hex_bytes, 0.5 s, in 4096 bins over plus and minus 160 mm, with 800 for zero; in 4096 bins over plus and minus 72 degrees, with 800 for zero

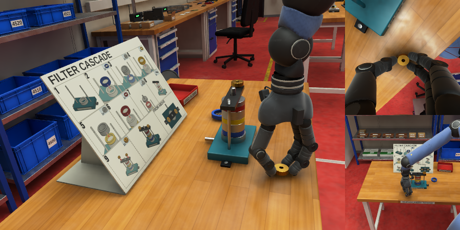R 207 390 550, 0 100 0, 97 0 24, 25, tips 0 -24 176, 15 23 178, -15 22 178. Base. Camera 1254, -4 41 91, 100 9 0

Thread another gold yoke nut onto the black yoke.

7FC7FC6217FE7FD5E6F3980083C7EA8007D18008007CE7FC800800800
